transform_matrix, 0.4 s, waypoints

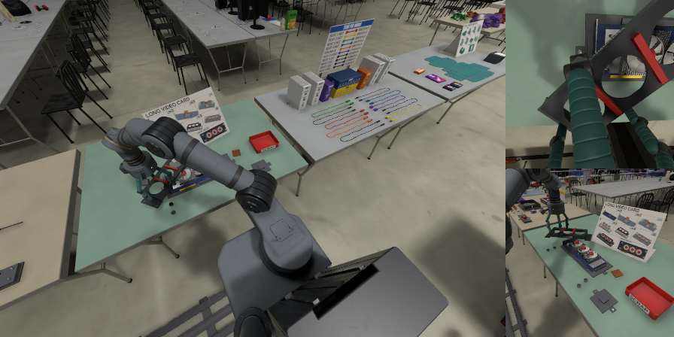R 566 335 108, -1 0 -100, 69 -72 0, 119. Base. Camera 5 134 799, 53 -28 -81, -46 -89 0
matrix: 0.720 0.694 -0.005 0.566 0.694 -0.720 -0.003 0.335 -0.006 -0.001 -1.000 0.108; gripper: 0.119
base: 0.000 0.000 0.000

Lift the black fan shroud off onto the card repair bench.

matrix: 0.342 0.940 -0.003 0.530 0.940 -0.342 0.003 0.404 0.001 -0.004 -1.000 0.101; gripper: 0.100
